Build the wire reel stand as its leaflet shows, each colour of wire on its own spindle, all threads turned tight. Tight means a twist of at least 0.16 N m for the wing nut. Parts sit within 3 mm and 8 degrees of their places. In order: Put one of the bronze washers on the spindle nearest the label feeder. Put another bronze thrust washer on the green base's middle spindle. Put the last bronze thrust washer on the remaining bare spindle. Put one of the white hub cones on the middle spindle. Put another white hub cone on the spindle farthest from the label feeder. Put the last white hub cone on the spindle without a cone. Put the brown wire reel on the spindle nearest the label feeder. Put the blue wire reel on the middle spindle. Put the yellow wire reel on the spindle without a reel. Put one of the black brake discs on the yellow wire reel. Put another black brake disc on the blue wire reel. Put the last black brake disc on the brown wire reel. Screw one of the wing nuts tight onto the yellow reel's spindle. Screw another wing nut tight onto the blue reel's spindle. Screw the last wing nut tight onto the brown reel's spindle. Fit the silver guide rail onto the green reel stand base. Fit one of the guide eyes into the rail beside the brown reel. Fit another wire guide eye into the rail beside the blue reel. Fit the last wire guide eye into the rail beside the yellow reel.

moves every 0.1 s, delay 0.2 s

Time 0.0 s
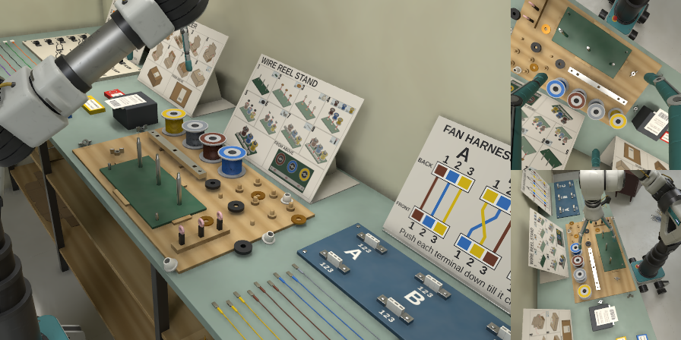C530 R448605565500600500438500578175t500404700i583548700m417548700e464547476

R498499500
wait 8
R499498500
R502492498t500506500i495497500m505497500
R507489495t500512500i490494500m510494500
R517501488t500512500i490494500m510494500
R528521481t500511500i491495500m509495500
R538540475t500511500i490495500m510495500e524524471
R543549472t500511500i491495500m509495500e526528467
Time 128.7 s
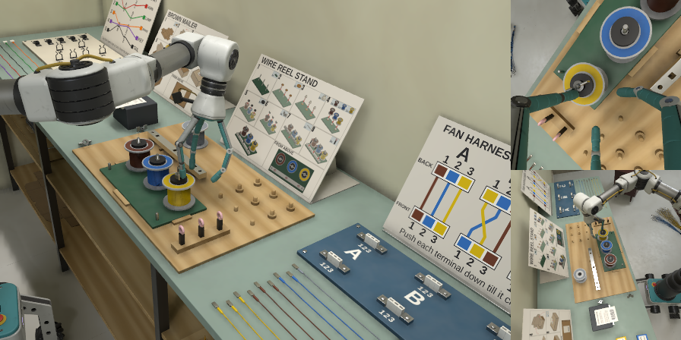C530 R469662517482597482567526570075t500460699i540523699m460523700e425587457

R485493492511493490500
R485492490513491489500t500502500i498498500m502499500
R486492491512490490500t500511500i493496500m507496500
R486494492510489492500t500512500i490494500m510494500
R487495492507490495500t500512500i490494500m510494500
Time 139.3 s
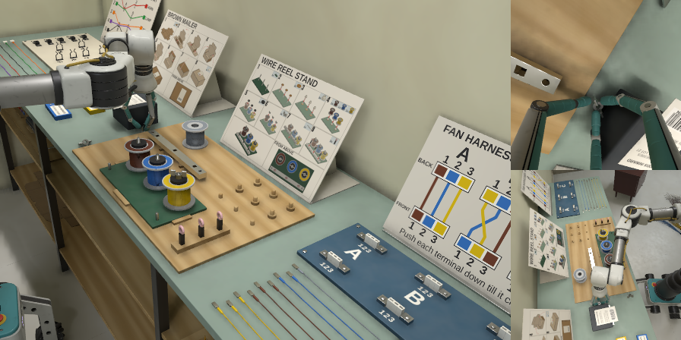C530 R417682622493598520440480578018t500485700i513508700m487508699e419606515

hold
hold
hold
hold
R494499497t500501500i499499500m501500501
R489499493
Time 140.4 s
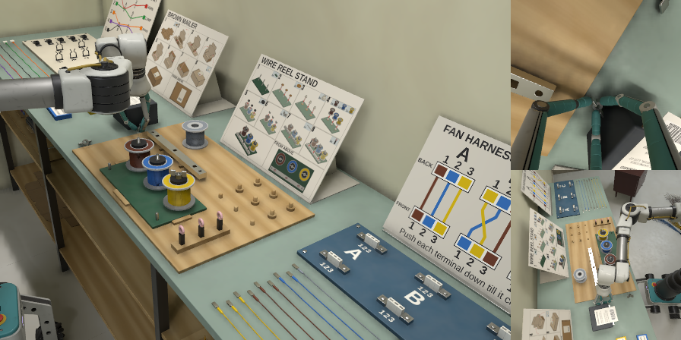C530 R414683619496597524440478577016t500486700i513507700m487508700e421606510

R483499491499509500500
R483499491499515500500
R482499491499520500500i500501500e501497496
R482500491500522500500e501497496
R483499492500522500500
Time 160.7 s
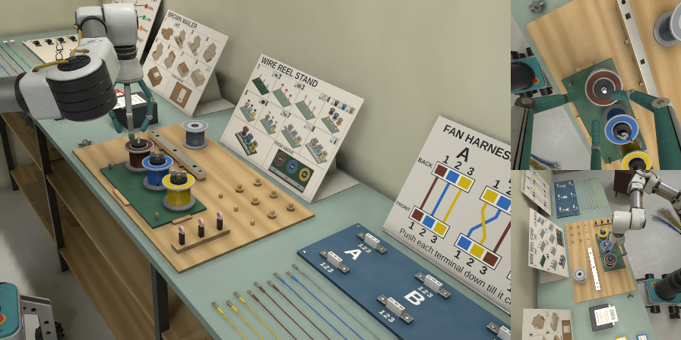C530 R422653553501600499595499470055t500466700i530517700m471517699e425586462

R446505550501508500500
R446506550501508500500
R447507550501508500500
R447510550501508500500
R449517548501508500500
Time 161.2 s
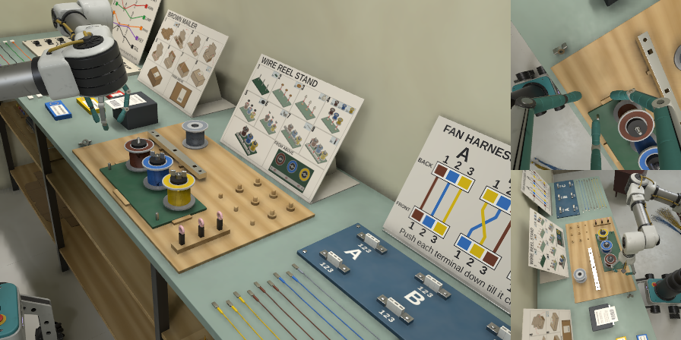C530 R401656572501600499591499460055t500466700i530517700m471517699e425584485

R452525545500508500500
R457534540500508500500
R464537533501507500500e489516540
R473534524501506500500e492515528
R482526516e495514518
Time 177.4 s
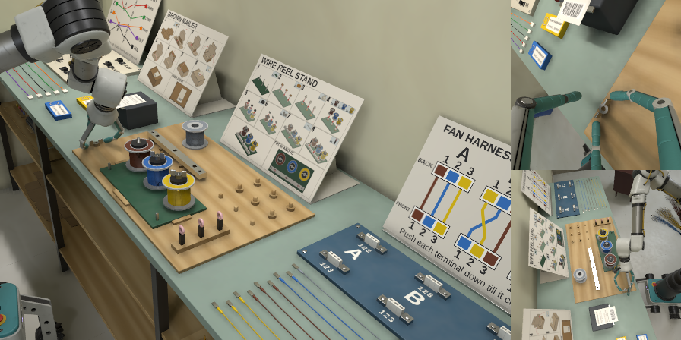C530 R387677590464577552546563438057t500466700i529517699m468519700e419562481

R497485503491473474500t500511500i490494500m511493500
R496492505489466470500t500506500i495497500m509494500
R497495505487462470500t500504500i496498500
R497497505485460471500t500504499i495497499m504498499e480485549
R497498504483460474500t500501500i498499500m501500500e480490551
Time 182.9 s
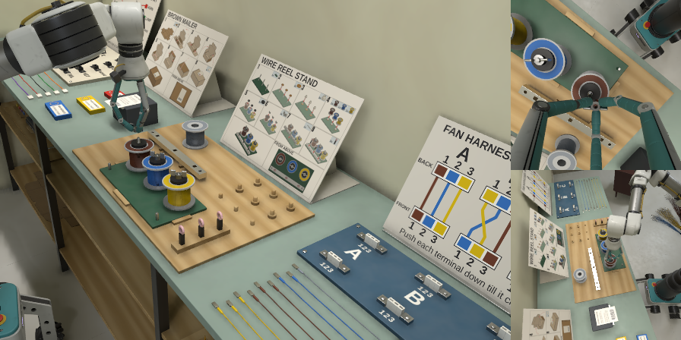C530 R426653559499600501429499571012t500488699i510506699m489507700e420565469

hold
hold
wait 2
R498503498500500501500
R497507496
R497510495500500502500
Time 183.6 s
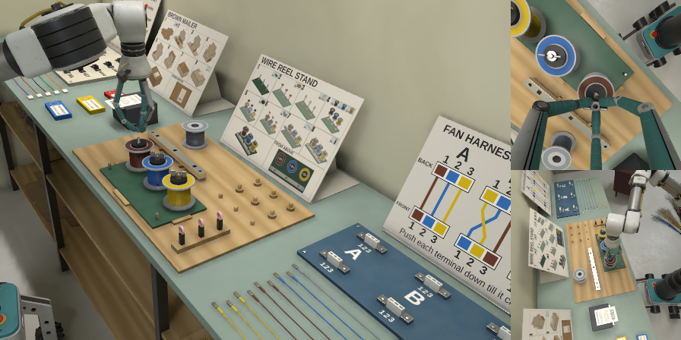C530 R427653558500600500423500564012t500488699i510506699m489507700e420566467

R497510496
R498509498
R498508499
R499507500
R499507500500503500500
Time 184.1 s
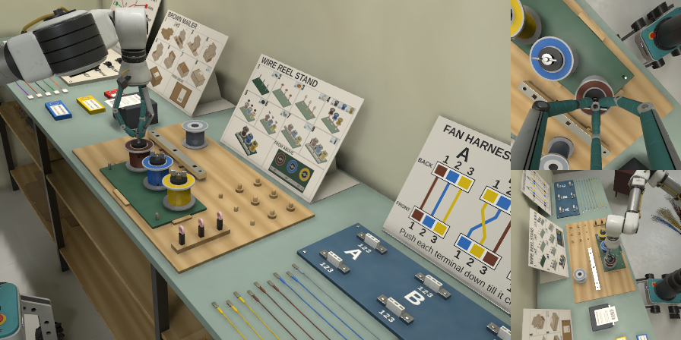C530 R427656556498600500423498564012t500488699i510506699m489507700e421568466

R499505501500520500500i484489493m518486492e500500500
R499502501500539500500e498494502
R498500501499555500500
R498500501499562500500t500512495i485492494m515488493e495487503
R498500500499565500500t500510497i488494496m512489495
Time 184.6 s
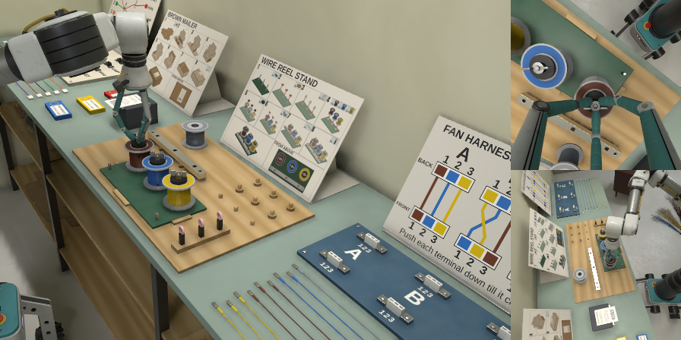C530 R427659556498600500439498579012t500487699i511505699m489507700e421568466

R499499500499567500500e494486503
R499499500498567501500t500512496i487494495m512488494
R498499500498567501500t500513496i485492494m515487493e493484506
R498499500498567501500t500514495i483491493m517486492
R498499500499564500500t500511496i487493495m514490494
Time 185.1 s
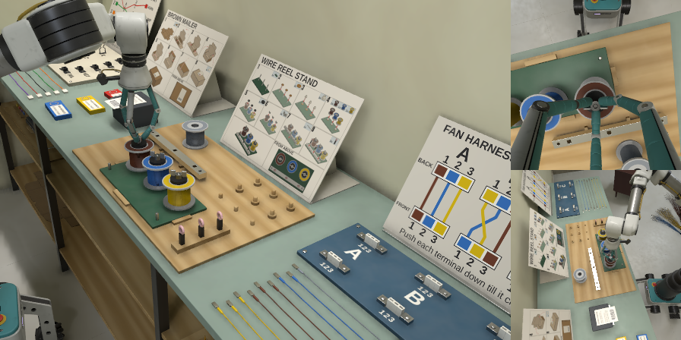C530 R427659556498600500521500598012t500487699i511505700m489506700e419563468

R498499500499548500500t500503499i495498498m505497498e494487504
R498498501t500499500i500501500m500501500
R498496501500512499500t500498500i501500500m499501500
R499495503500504498500t500497500i501501500m498501500
R500496510499501499500t500497500i501502500m498501500
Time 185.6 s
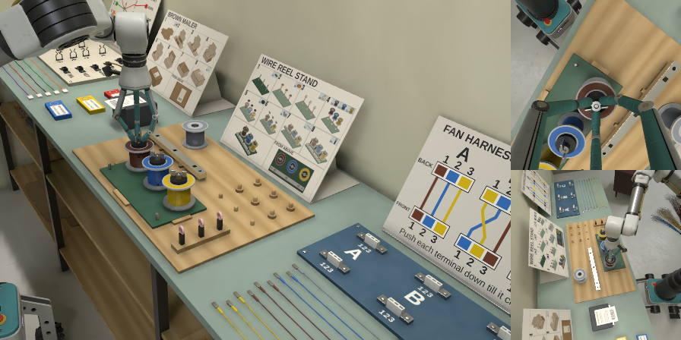C530 R427659556498600500577502564015t500487699i513506700m487508700e416557470

R502498519498500501500t500494500i505504499m495503499
R507500527495500505500t500490500i511508499m492505499
R513503531492500509500t500485500i515511499m488507499
R521506529489500513500t500483500i514509500m486508500
R525509525488500516500t500483500i513508500m486508500
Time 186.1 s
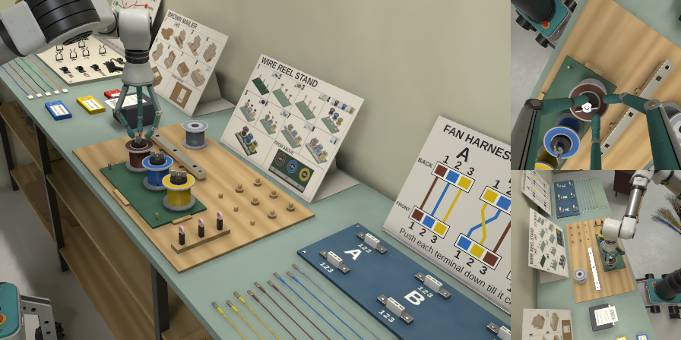C530 R428658561496600498578505562035t500476699i521511699m480512699e416557475

R520508517490500513500t500486500i512507500m487508500
hold
hold
hold
R499499500500500500500m499500500
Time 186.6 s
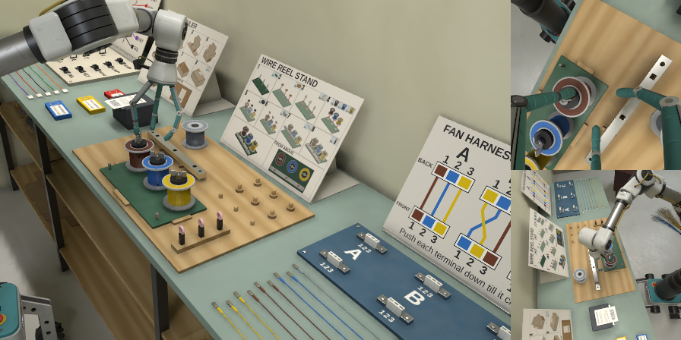C530 R434661568480597485576525560079t500454699i540523699m461523699e419567495

hold
hold
R505499499
R512499498499500500500
R516500493e501505502
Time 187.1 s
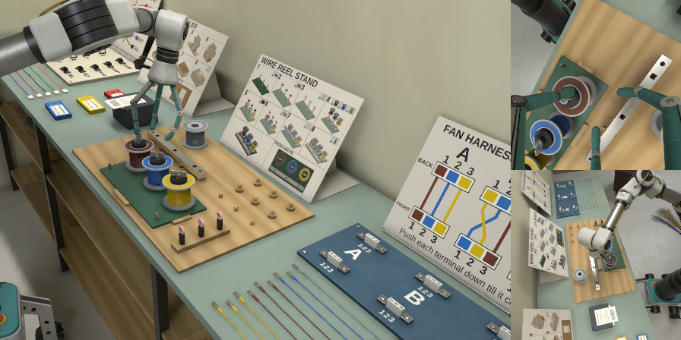C530 R435661568480597485576525560080t500454699i540523699m460523699e419568495

R517500488
R512499483t500502500
R505499479
R497499478
R489499480t500499501i500500501
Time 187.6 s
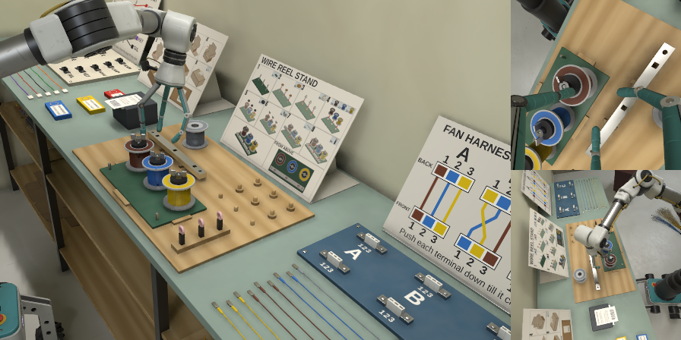C530 R440661565480597484576526560079t500455699i540523699m460523699e419569495

R482499487t500497501
R478499493
R477499502t500494501e498494500
R479499510t500494500
R484499517t500495500
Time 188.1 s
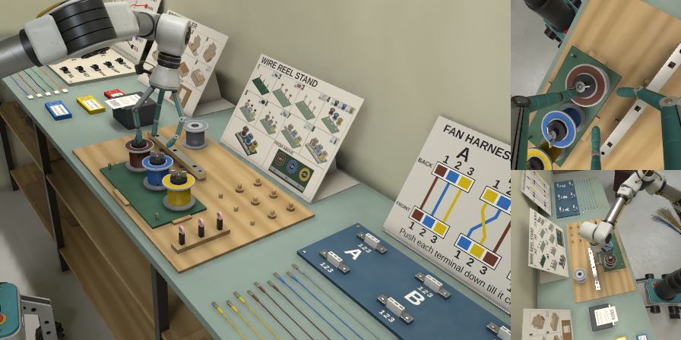C530 R436661559480597484576526560078t500457700i540523700m460523699e420567487

R490499522t500495500
R499499523
R507499521
R514499515t500502499
R518499508t500504499
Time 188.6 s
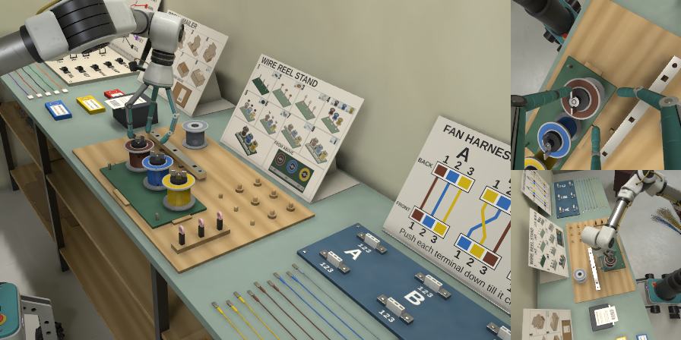C530 R432661565480597483575526560083t500449700i540523700m460523699e419566492

R520499500t500506499
R519499492t500507500
R514499485t500508500e503503490
R510499478t500508500e502498483
R501500476
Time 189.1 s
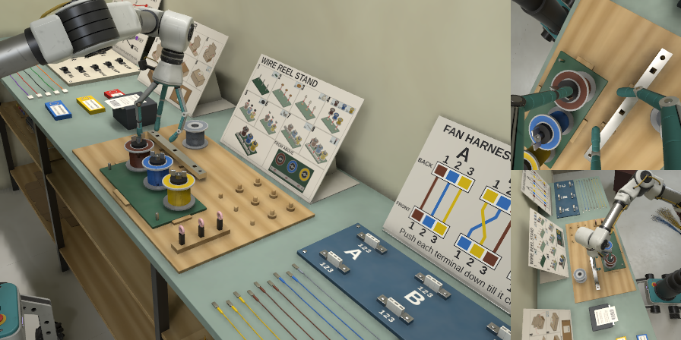C530 R438661567479597484576526560082t500450699i540523700m460523699e419569496

R491499479t500499500
R483499484t500496500
R479499491t500494500
R477499500t500493500
R478499508t500492501
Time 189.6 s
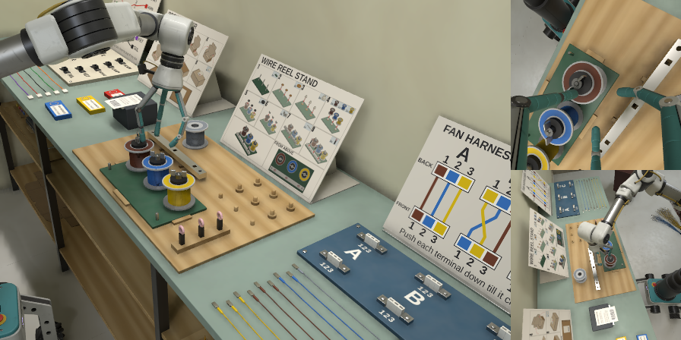C530 R438661560480597484576526560076t500459699i540523700m460523699e420567489

R483499516t500494501
R489499521t500495501e498502519
R498499523e498505521
R505499521e499507522
R513499516t500502499e500510517
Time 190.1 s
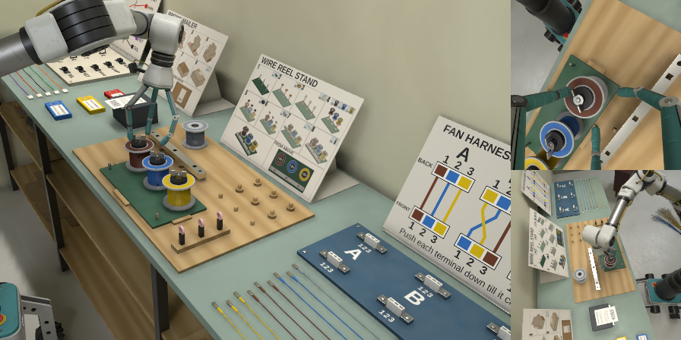C530 R432661563480597484575526560083t500450700i540523700m460523699e419566490

R518499510t500504499e501510514
R520499502t500506499e501508506
R519499494t500507500
R515499486t500508500
R510499480t500507500
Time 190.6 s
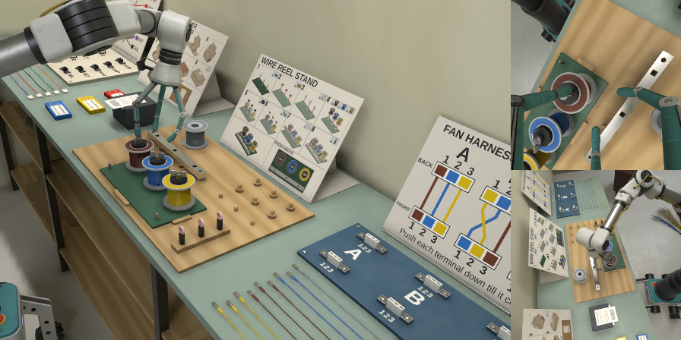C530 R437662568480597484575526560084t500449699i540523700m460523699e419569496

R501500477
R493499477
R485499482
R480499488t500497500
R478499497t500494500e498493496
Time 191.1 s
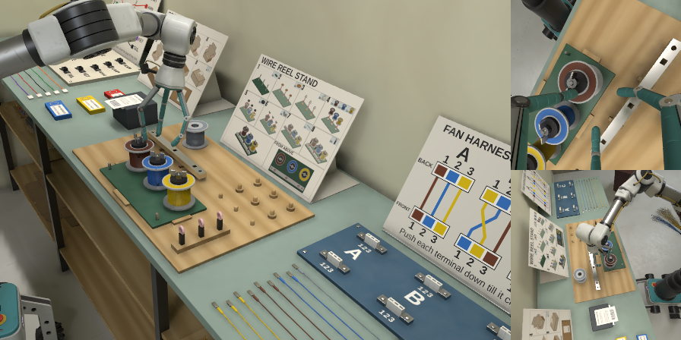C530 R439662561480597484576526560077t500459699i540523700m460523699e420569491

R477500506t500492500
R481499514t500492500
R487499520t500494501
R495499522t500496501
R503499522
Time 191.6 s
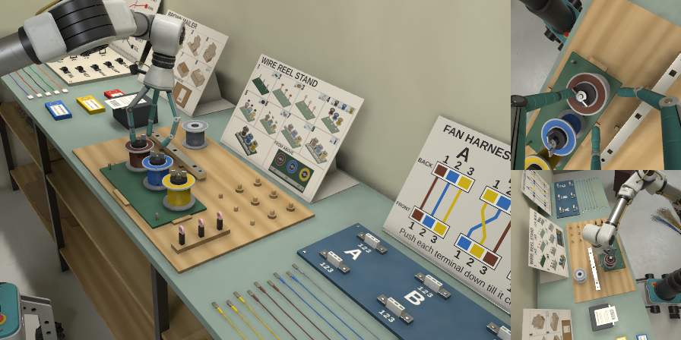C530 R433662561480597484575526560081t500453699i540523700m460523699e419566488

R511500517
R517499512t500503500
R520499504t500505500
R520499495t500506499
R516499487t500507499e503504492
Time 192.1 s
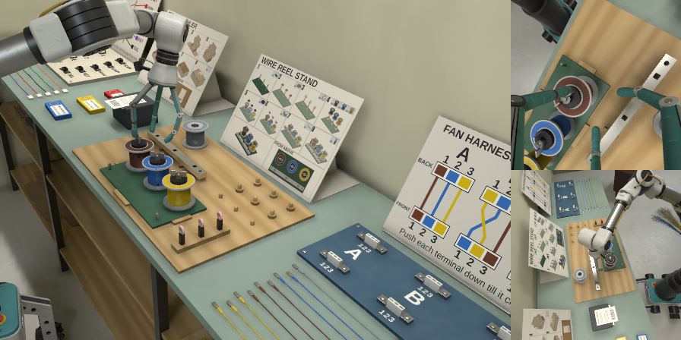C530 R435662568480597484575526560084t500448700i540523700m460523699e419568495

R512499480t500508499e503500486
R505499477t500507500e501495481
R495499478t500502500
R486499482t500497501
R481499488t500495501
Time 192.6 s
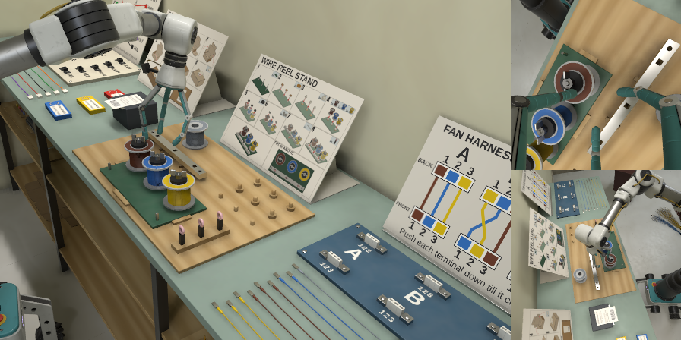C530 R440662563480597484576526560077t500458699i540523700m460523699e420569493

R478499497t500494501
R478499503501499499500t500493500
R480497502503497496500t500493500
R483495497506495492500t500494500
R484493493509493489500
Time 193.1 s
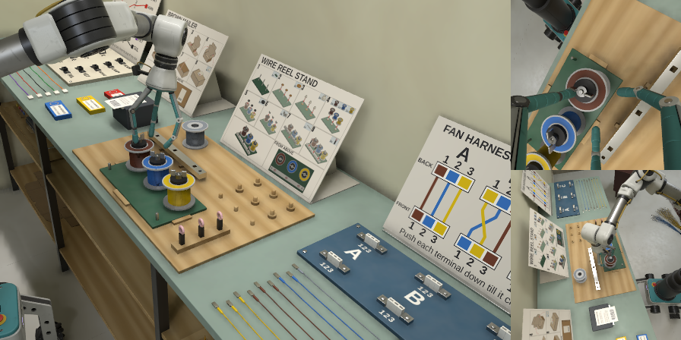C530 R434662560480597484575525561079t500455699i540523700m460523699e420566487

R484492491511492488500t500502500i498498500m502499500
R485493492511491489500t500510500i493496500m507496500e493484464
R486494493509491491500t500512500i489494500m510494500e494488469
R487495494507491493500t500512500i489494500m510494500
R488497495505492496500t500512500i489494500m510494500
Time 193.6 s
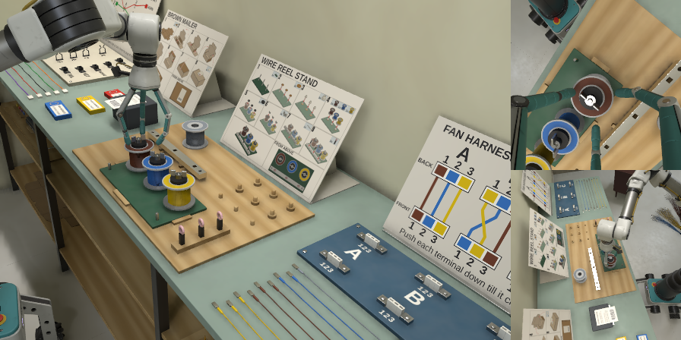C530 R430660558495600495571507570071t500457700i536521700m464521699e418561476

R492499496503493498500t500512500i489493500m510494500
R495500499501495499500t500512500i489493500m510494500
Rt500512500i489493500m510494500
R498500501500498500500t500512500i495497499m510494500
Rt500500499i495497499m504498500
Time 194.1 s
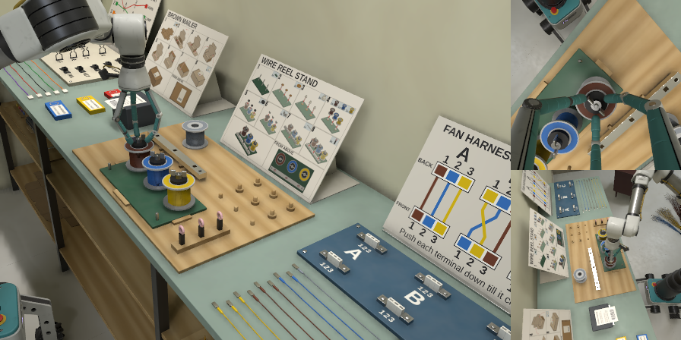C530 R427660556500600500564500576031t500477700i518510700m480511699e417558469

Rt500497499m504498500
Rt500508498i491495498m507496498
Rt500516497i486492495m513493495
R498499500500503500500
R498499500500518500500t500511496i485491494m514493494
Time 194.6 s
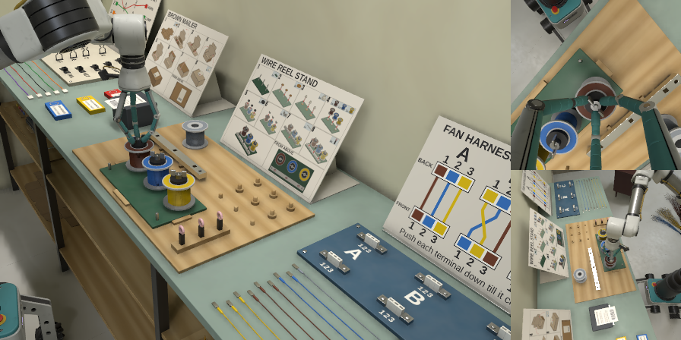C530 R427660556500600500563500577016t500483699i512507699m488507699e417559469

R498498501500536500500t500509497i486491494m512493495e495491504
R498498501499551500500t500510497i485490494m513492495
R498498501499559500500t500511496i483488492m515491493
R498498501500562500500t500513495i481488491m516490492e490482508
R498498502500560499500i478488491m516488493
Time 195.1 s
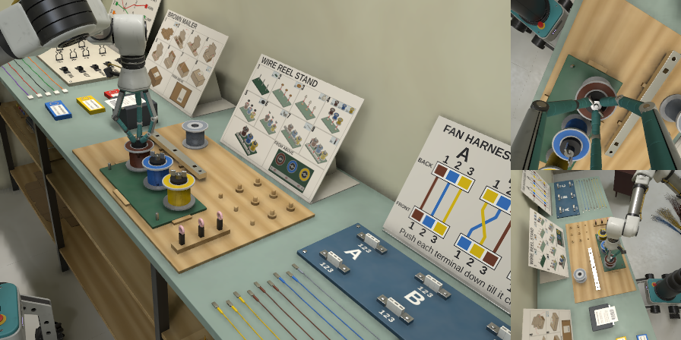C530 R427660556500600500587500550013t500487698i511507699m490507699e416556470

R498498503500551499500t500513495i477490491m513488494
R498498504500539499500i475492490
R499498504500526500500i473493490m510490495
R500498505501517500500i475490490m513491493
R499499501500499500500
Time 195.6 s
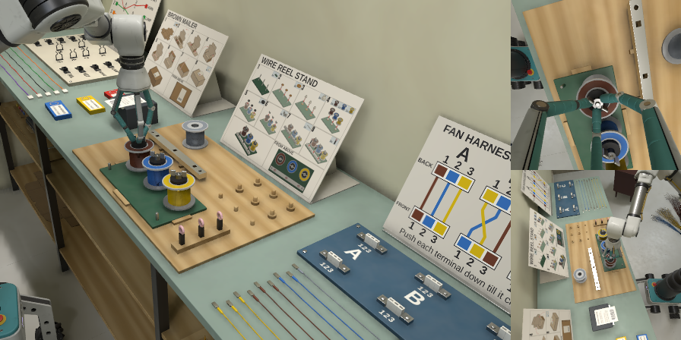C530 R427660555500600499599500484012t500488698i516505700m494505697e412550473

hold
hold
hold
hold
R499499502500503500500
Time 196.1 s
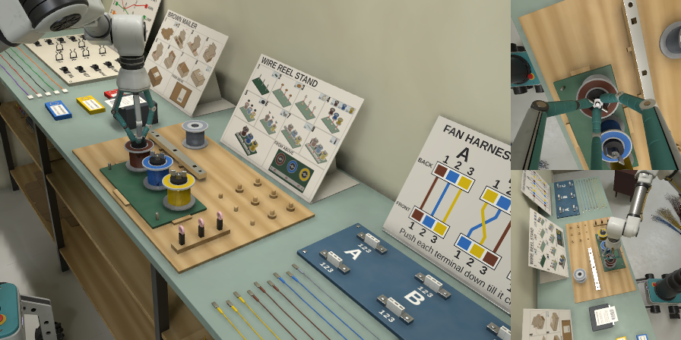C530 R427660555500600499598500482011t500489698i516504700m494505697e412550473

R499499502500506500500
R499499502500509500500
R499499502500511500500
R499499502500512500500i473492490m512492495
R499499502500511500500e498497503
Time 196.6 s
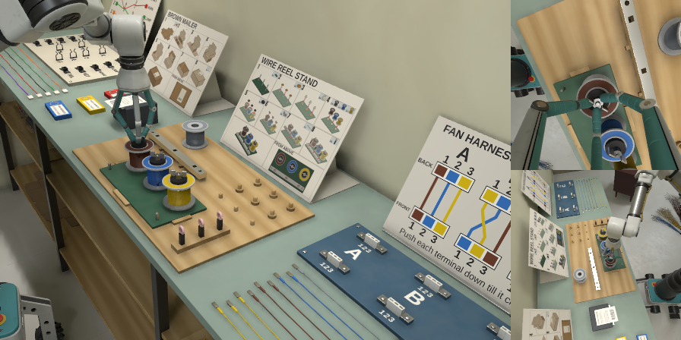C530 R427660555500600499597500476011t500489697i517504700m495505696e412550473

R499499503500509500500
R499499501500499500500i471493490m509490495
hold
Ri472492490m510490494
hold
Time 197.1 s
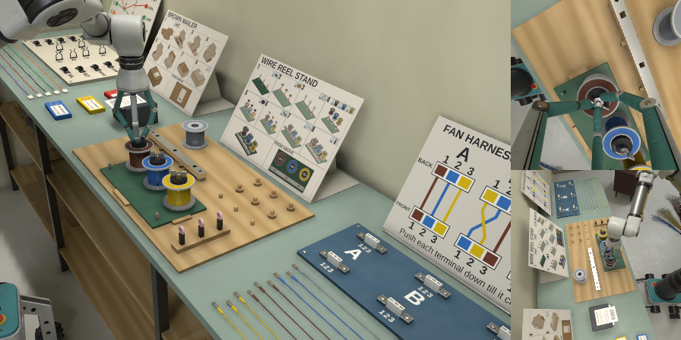C530 R427660555500600500595500468010t500491697i518503700m496506696e411548474

hold
R499499501500497500500t500508497i477493492m510492495
R499498501500493500500t500503499i490497497m504497498
R499498501500490500500t500499500i501500500m499500500
R499499501500490500500t500499500i501500500m499500500
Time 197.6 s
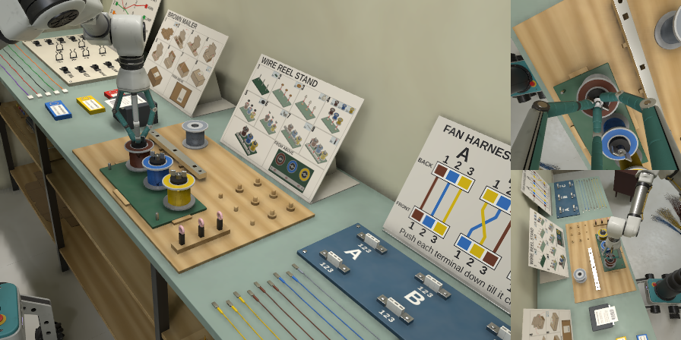C530 R427660555500600500596500471010t500492696i518503700m495505697e411549473

R499499501500490500500t500499500i501501500m499501500
R499499502500489500500t500498500i501501500m498501500
R500499504500481500500t500496500i503502500m496502500
R500499506500473500500t500493503i493503500m496500503
R500499506500466500500i491502500
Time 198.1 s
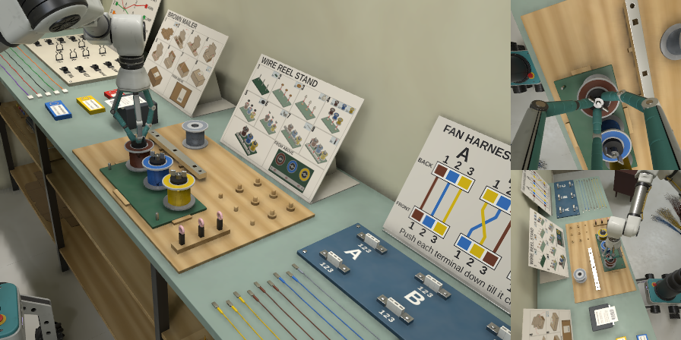C530 R427660555500600500599500485016t500489697i521505700m493507697e412550472

R499499505500464500500t500495502e507512498
R499500503500473500500t500501500i496499499m502498499
Rt500509497i490494495m511494495
R499500501500493499500t500512496i486492494m516491493
Rt500508497i490494495m513493495
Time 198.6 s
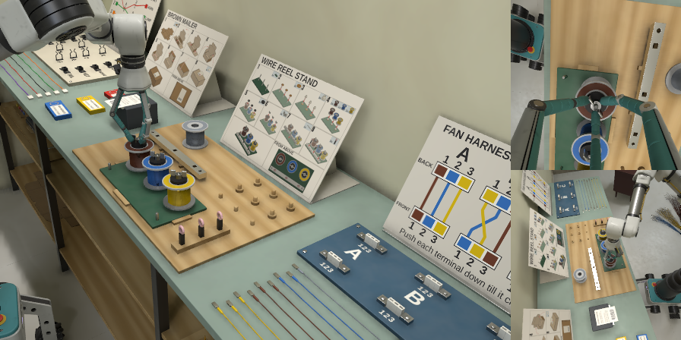C530 R427660556500600500597500525018t500483699i512507700m488506700e414554472

Rt500508497i488493495m514493494
R498499501500500500500t500509497i486492494m516492493
Rt500511496i484490493m519491492
Rt500512496i483489493m520490492
hold
Ri483489492
R498499501500502500500
R498499501500508500500
R498499501500516500500
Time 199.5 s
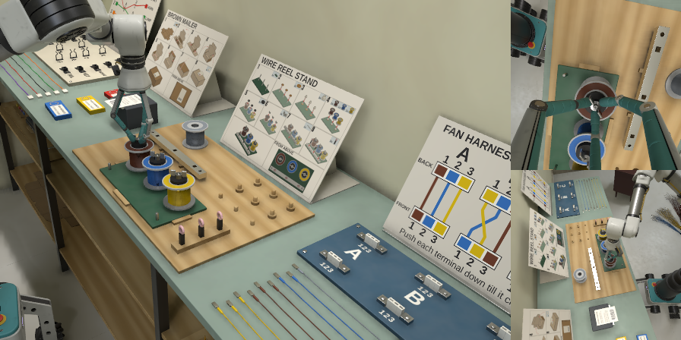C530 R427660556500600500596500528012t500487698i511507698m489505699e415554472

R498499501500521500500
R498499501500525500500
R498499502500526500500
R498499502500527500500e496493504
R498499503500527500500i479491492m514487493
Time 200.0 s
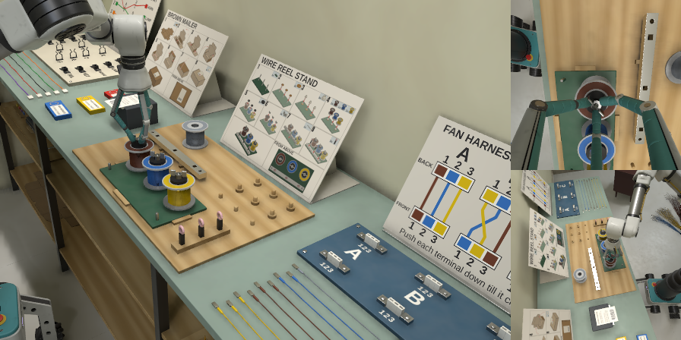C530 R427660556500600500600500507012t500487698i512506698m492507698e414553472

R498498503500526500500
R498498504500522499500i477495492m511485493
R499498505501517499500
R500498505501513499500i474496491m510489494
R499499502500498500500
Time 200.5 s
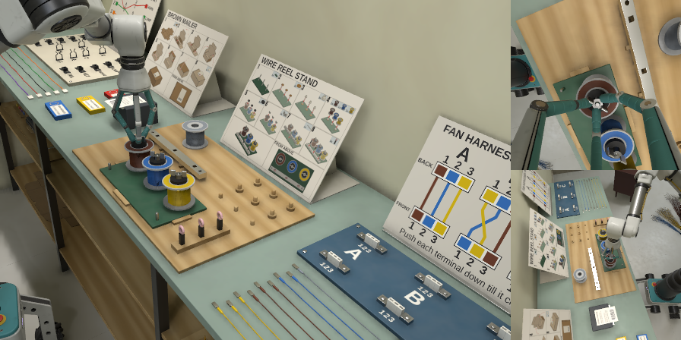C530 R427660555500600499597500476011t500488697i517504699m494504697e412550474

Rt501510497i472497491
hold
Rt501509497m510491496
hold
R500499502500500500500t501506498i481495494m508494497
